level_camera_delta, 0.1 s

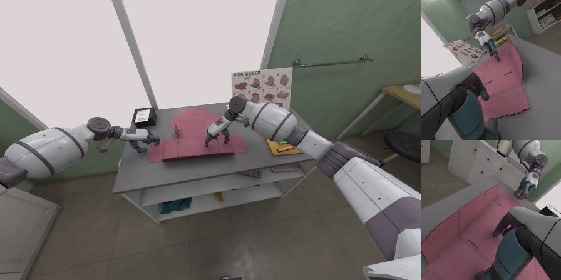R 35 615 521, 0 100 0, -96 0 -27, 59, tips 26 4 153, 20 113 154, 8 54 92. L -328 615 485, 25 97 8, -90 26 -35, 26, tips 24 -26 133, 25 -91 135, 8 -54 93. Base. Head -8 49. Camera 636, 0 75 66, 100 0 0

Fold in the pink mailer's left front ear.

R502522500499499500496t496503500i501496501m500500500 L503517501500500500501t500500500i500500500m500500500
